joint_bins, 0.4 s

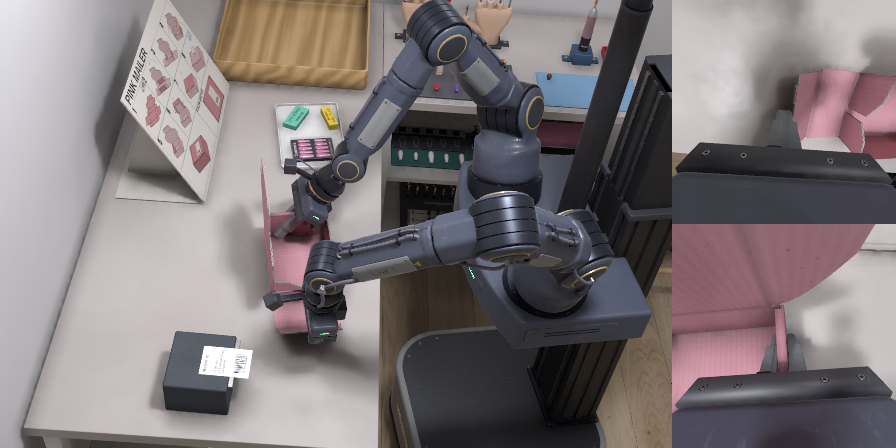R joints -40 53 -32 111 39 -10 -20, 546 -92 20, 60 -1 -80, -1 -100 0, 9. L joints 16 40 19 92 -31 51 19, 517 213 49, 4 -15 -99, 0 -99 15, 0. Torso joints 473. Base. Camera 705 1253 1393, -14 -69 -71, -99 15 5

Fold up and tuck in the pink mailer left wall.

127 129 127 127 129 129 128 19 163 119 163 139 170 102 97 107 128 128 128 128
